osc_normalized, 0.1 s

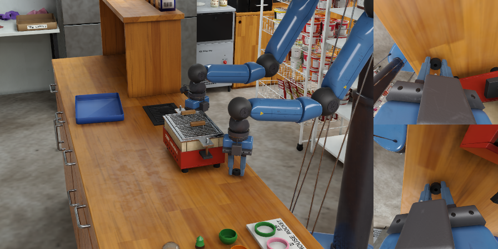R 585 -150 21, 0 0 -100, 87 50 0, 27. L 576 236 22, 0 0 -100, 87 -49 0, 28. Base. Camera 1186 1593 839, -28 -87 -40, -95 31 0

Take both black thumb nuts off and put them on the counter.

[0.002, 0.003, -0.008, 0.000, 0.000, 0.000, 0.99, 0.000, 0.000, 0.000, 0.000, 0.000, 0.000, 1.00, 0.000, 0.000, 0.000]
